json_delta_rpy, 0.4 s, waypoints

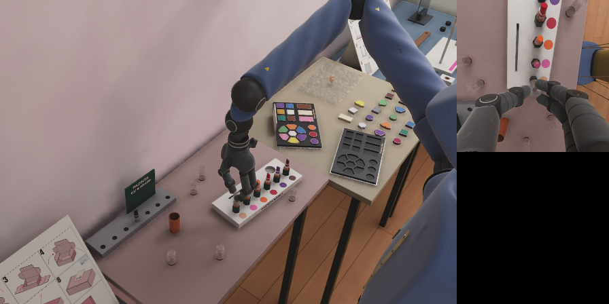R 639 -108 109, -4 2 -100, -99 15 5, 8, tips 0 -15 176, 15 13 177, -15 18 178. Camera 105 819 1211, 39 -64 -66, -83 -56 4

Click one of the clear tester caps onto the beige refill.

{"arm": {"position": {"x": -0.3, "y": -1.3, "z": -1.3}, "rotation": {"roll": 0.1, "pitch": -0.4, "yaw": -17.9}, "grip": 0.00, "thumb": {"thumb_x": 0.0, "thumb_y": 22.0, "thumb_z": -11.0}, "index": {"index_x": 0.0, "index_y": -16.1, "index_z": -6.9}, "middle": {"middle_x": 0.0, "middle_y": -21.0, "middle_z": -9.0}}}
